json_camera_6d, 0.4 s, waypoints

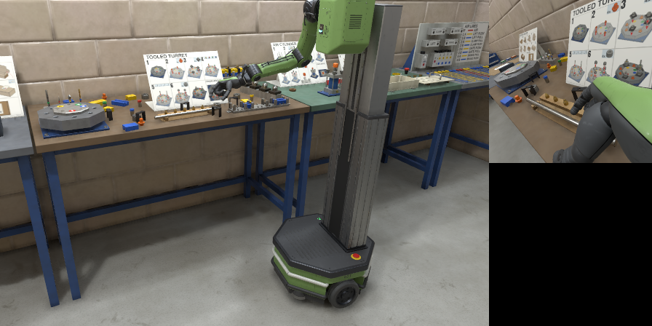R -135 -329 1971, -47 82 -33, -82 -28 50, 41, tips 15 8 124, 15 85 125, 6 44 74, -10 40 66. Base. Camera 1472, 3 -91 -41
{"arm": {"position": [-0.135, -0.329, 1.971], "rotation": [-0.319, -0.502, -0.804, -0.822, -0.275, 0.498], "gripper": 0.041, "thumb": [0.015, 0.008, 0.124], "index": [0.015, 0.085, 0.125], "middle": [0.006, 0.044, 0.074], "ring": [-0.010, 0.040, 0.066]}, "base": [0.000, 0.000, 0.000]}

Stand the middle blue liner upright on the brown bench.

{"arm": {"position": [-0.136, -0.329, 1.971], "rotation": [-0.316, -0.510, -0.800, -0.823, -0.272, 0.498], "gripper": 0.041, "thumb": [0.015, 0.008, 0.124], "index": [0.015, 0.086, 0.125], "middle": [0.006, 0.044, 0.073], "ring": [-0.010, 0.041, 0.066]}, "base": [0.000, 0.000, 0.055]}
